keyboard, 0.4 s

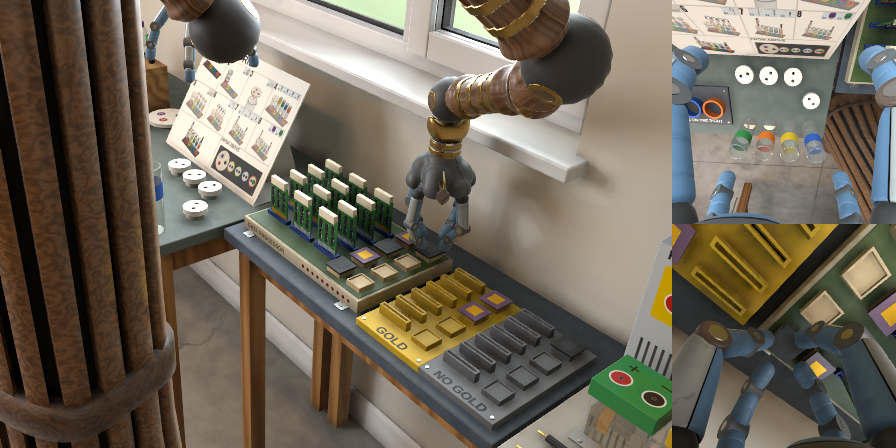R 229 742 1246, 0 100 0, -62 0 78, 40, tips 0 -29 179, 30 0 179, 0 30 179, -29 -1 178. L -260 495 1534, 0 100 3, 100 0 -7, 195, tips 0 110 179, 110 0 179, 0 -110 179, -110 0 179. Base. Camera 791, 2 50 86, 100 -5 0

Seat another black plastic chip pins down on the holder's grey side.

R> a2 f4 w3
